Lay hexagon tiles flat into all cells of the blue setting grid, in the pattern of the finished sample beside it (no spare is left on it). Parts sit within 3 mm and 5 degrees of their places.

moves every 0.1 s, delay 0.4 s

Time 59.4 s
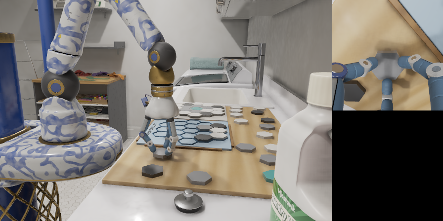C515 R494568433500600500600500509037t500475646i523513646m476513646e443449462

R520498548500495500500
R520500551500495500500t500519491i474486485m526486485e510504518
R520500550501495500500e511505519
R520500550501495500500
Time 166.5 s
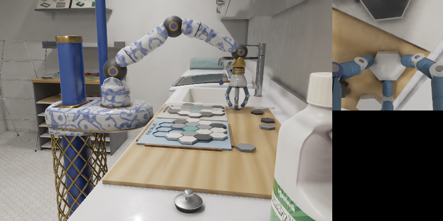C515 R583572576500600500527500596045t500470646i527515647m474515646e507480578

Rt500504498
Rt500505498i493496498m506496498
Rt500504499i492496498m507496498
Rt500504499i491496497m509496497
Rt500505499i490495497m510495497
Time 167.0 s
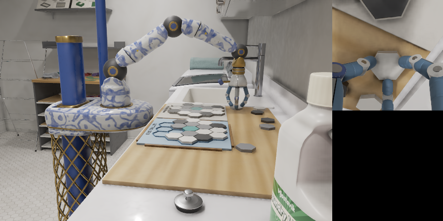C515 R583572576500600500527500596037t500474645i524513645m476513646e507480578

Rt500506498i489495496m511495496
Rt500507497i488494495m512494495
Rt500508497i487494495m513494495
R500500500t500509497i486493494m514493494
R500499500t500510496i485492493m515492493
R500498500t500511496i484492493m516492493
R500495500t500512495i483491492m518491492
R499492499i482490491m519490491
R495488496t500513495i481490491
R489484490500499500500t500514494i480489490m521489490
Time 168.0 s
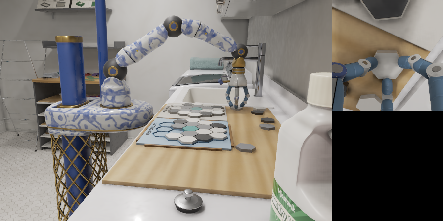C515 R583572576500600500527500596037t500474645i523512646m476513646e506480578

R479485481t500515494i479489489m522489489
R470491473500499500500t500516493i478488488m523488488
R464496467500498501500t500517493i477488488
R459498464t500518492i476487487m524487487
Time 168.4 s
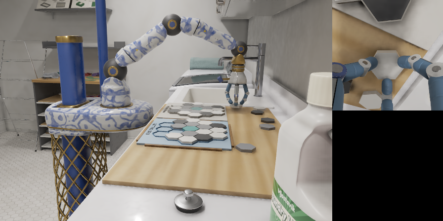C515 R581567574501600500527500596037t500474646i523512646m476512646e504476577

R458499462500499500500i475487486m525486486
R458500462500499500500
R457500462500499501500
R457500462500499501500
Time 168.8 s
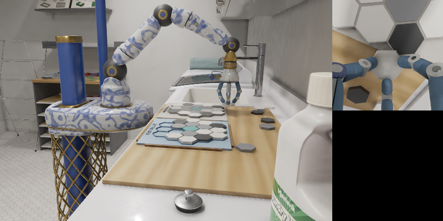C515 R565564561500600500525500597037t500474646i523512646m476513646e493466572

R458499463
R458499463500499501500
R458500462500498501500
R458500462
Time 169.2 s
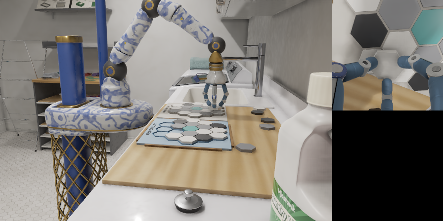C515 R547565545501600500523499597037t500474646i523512646m476512646e481458566

R458500462499499501500
R458500462499499501500
R458500462
R458500463500499500500
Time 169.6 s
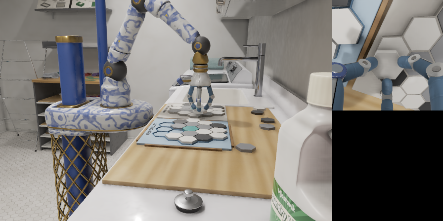C515 R528564529501600501521499598037t500474646i523512646m476512646e471454562

R461499466500498500500e490498494
R466500470
R476502479499499501500
R485504486
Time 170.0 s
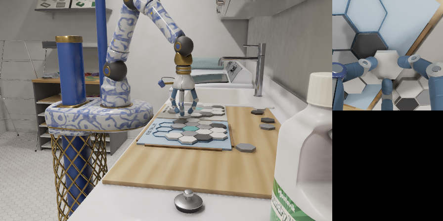C515 R510565513501600501519499598037t500474646i523512646m476512646e463452558

R493503494
hold
hold
hold
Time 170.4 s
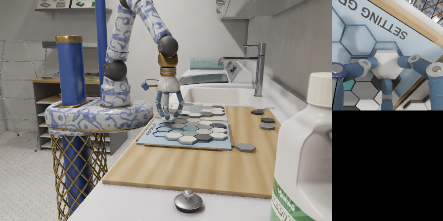C515 R498566503500600500518499598037t500474646i523512646m476512646e461452555

R501501501
R502502503
R502505502
R501506501
R500506500
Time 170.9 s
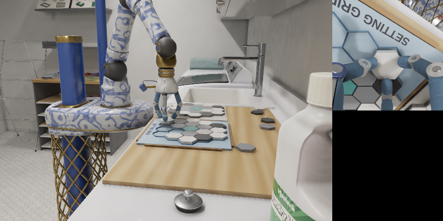C515 R498566503500600500518500598037t500474646i523512646m476512646e461452555

R500504500
Rt500513495i481490491m519490491
Rt500502499i494498498m506498498
Rt500494501i504504500m496503500
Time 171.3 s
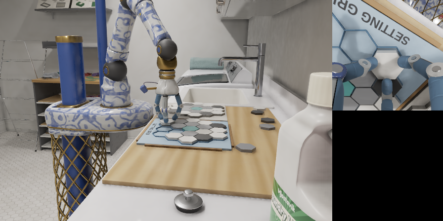C515 R498568503500600500518500598037t500474646i523512646m476512646e462453554

Rt500492501i506505501m495504501
Rt500492501i507505501m494505501
Rt500497501i504502501m497503501
Ri501500500m499501500
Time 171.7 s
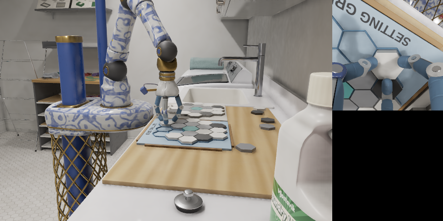C515 R498569503500600500518500598037t500474645i523513646m476513646e463453554

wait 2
R499495500
R500490501t500502500i498499500m501499500
R505486504500501499500t500505499i495498499m505497499
R511484508501502498500t500502500i498499500m501499500
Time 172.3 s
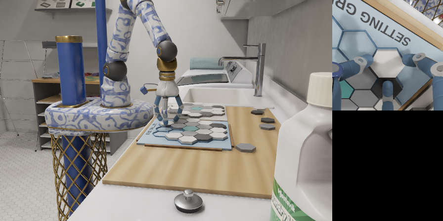C515 R498569503500600500518500598050t500467647i529517647m472517647e463453554

R522487514501503497500
R532492520501504497500t500499500
R540496525501504496500
R544499528501504496500
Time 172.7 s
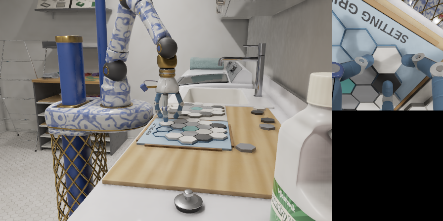C515 R500564504501600500519500598045t500470647i526515646m474515646e461451557

R545499530501504496500
R546500530501504496500
R546500530501504496500
R545500529501504496500
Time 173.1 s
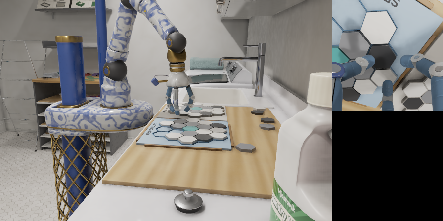C515 R514561513506600501524498597046t500469647i527515647m473515647e464452560

R545500529501504496500
R545499529501504496500
R546499530501504496500
R546500530500504495500
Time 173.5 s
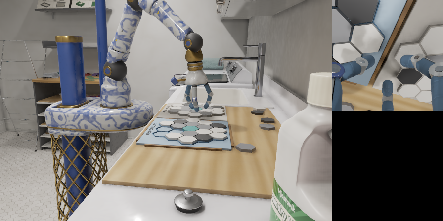C515 R535561526511599501530495595046t500469647i527515647m473515647e471454562

R546500530500504495500
R544500529501504496500
R544500529501504496500
R545500529501504495500
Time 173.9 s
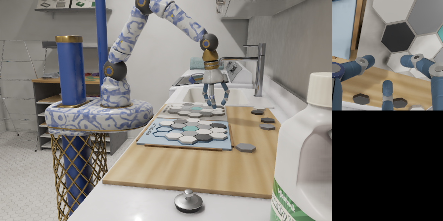C515 R555561538516599501536493593046t500469647i527515647m473515647e481458565

R545499529501504495500
R545500529501504496500
R545501530501504496500
R544503529500504496500
